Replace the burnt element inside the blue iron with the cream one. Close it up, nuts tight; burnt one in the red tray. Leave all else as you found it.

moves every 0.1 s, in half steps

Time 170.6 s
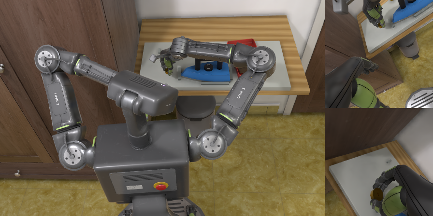C550 R491743509500600500462500592020t515529624i524563625m506564625r490541557l479541552e570691456 L469735446501599488506488401096t515512623i521394624m504394625r487393622l472396602e399675453

R540410510500476500500
R556430514500468500500r500501499l500501499
R564452517500464500500
R567464520501462499500
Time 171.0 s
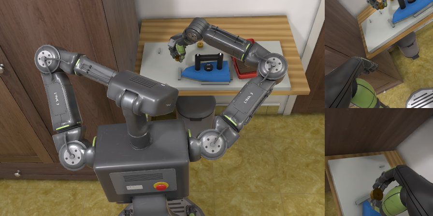C550 R503729512499600499441500580020t515529624i524563625m506564625r490542556l478542551e578694450 L470735446501599488506488401096t515512623i521394624m504394625r487393622l472396602e399675453

R566466518501462499500
R566466518500462500500
R564468517500462500500e510514496
R551472513501468499500
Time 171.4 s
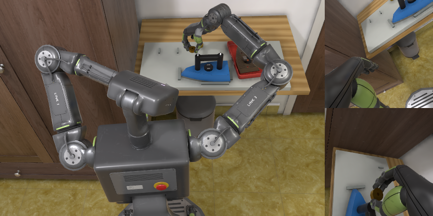C550 R518722516499600499420499561020t515529624i524563625m506564625r490542556l478542551e582699448 L470735446501599488506488401096t515512623i521394624m504394625r487393622l472396602e399675453

R538478509501476499500
R518488504
R506494500501496499500
hold
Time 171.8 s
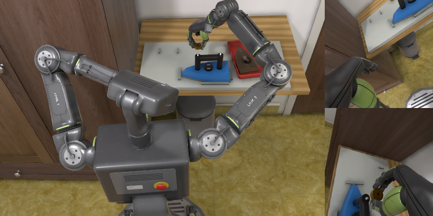C550 R522720517499600500416500554020t515529624i524563625m506564625r490542556l478542551e582700449 L470735446501599488506488401096t515512623i521394624m504394625r487393622l472396602e399675453

hold
R497510494
R497524489
R498528490
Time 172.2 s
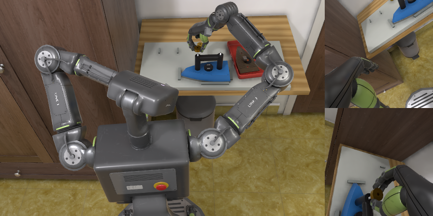C550 R522724516500600500416500554020t515529624i524563625m506564625r490542556l478542551e583701448 L470735446501599488506488401096t515512623i521394624m504394625r487393622l472396602e399675453

R500522494
R497520497
R497516497500506500500
R499508499500540500500e511486480
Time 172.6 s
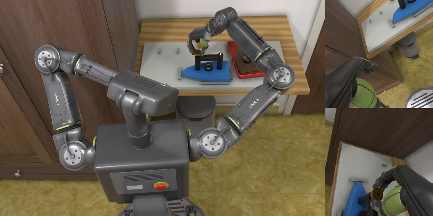C550 R522728516500600500417500555020t515529624i524563625m506564625r490542556l478542551e585703447 L470735446501599488506488401096t515512623i521394624m504394625r487393622l472396602e399675453

R497500497499576499500e511468469
R497498497499592499500
R497498497500596500500e488458486
R497496497500578500500
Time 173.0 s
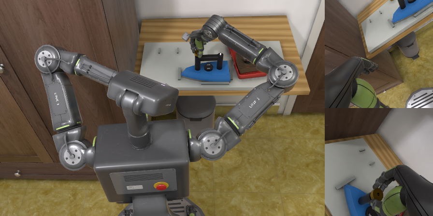C550 R522729516499600500473500596020t515529624i524563625m506565625r490542556l478542551e585696442 L470735446501599488506488401096t515512623i521394624m504394625r487393622l472396602e399675453

R497496497500540500500
hold
hold
hold
R497498500t502518495i498490497m500491497
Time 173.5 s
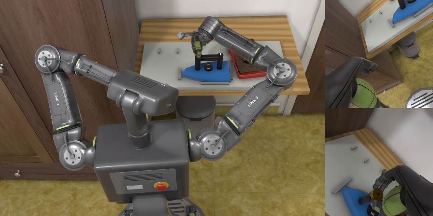C550 R522729516499600500483500599020t515529624i524563625m506565625r490542556l478542551e583693443 L470735446501599488506488401096t515512623i521394624m504394625r487393622l472396602e399675453

R499498504t500502500i500499500m500499500
R497498509t500498500i500502500m500502500
R495498511t500497499i500504500m500504500
R479498513500498500500t500496499i500509500m500508500r500499502l500499501
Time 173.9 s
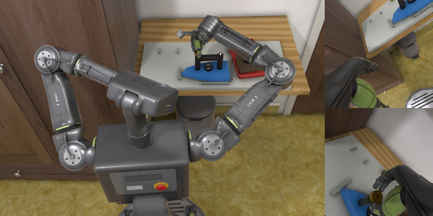C550 R521728518499600500483500599031t514521624i525566625m506568625r490542556l478542551e583693444 L470735445501599488506488401096t515512623i521394624m504394625r487393622l472396602e399675453

R464500518500496500500t500498499m500506500r500499504l500498503
R467500529501494499500t501501500i499504500l501498506
R483500539501494499500t501504500i499501500r500499506l500499504
R507498537500496500500t500505500r500499505l500500502
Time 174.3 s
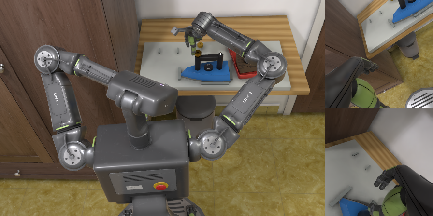C550 R516729525500600500479500598038t517519624i524572625m506572625r490541562l478540556e577692449 L469735445501599488506488401096t515512623i521394624m504394625r487393622l472396602e399675453

R526498528500494500500t499504500r500499505l500500502e501504501
R537500510500494500500r500500502
R542500491500494500500t496500500r500500501
R532500470500494500500t496496501r500500501l501500501
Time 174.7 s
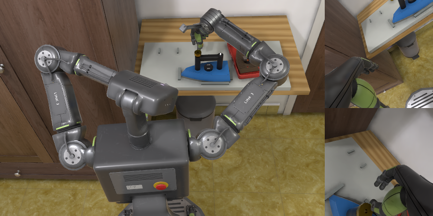C550 R523729526500600499475500597030t515527623i524572625m506572625r490540565l478540558e580694448 L470735446501599488506488401096t515512623i521394624m504394625r487393622l472396602e399675453

R515500456500494500500t497494501
R490498455500494500500t499493501l500500501
R471496464501494499500t501494501l500499501
R457498481500494500500t503496500
